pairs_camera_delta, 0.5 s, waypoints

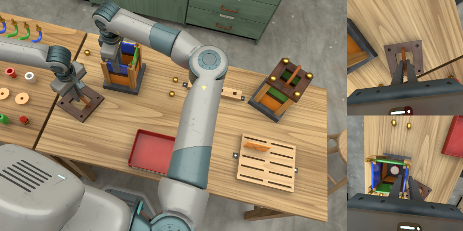R -213 -189 1035, -7 40 91, -19 89 -41, 24. L -388 -76 1101, -8 40 91, -55 75 -37, 11. Base. Camera 1053, 8 -40 -91

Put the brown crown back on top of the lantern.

R: position x=+33 y=-33 z=-61 rotation rx=-0.2 ry=+1.0 rz=+2.3 grip=+6 | L: position x=+3 y=-15 z=-32 rotation rx=+0.0 ry=-0.2 rz=-0.5 grip=-11 | base forward=+0 left=+0 turn_left=+0.0
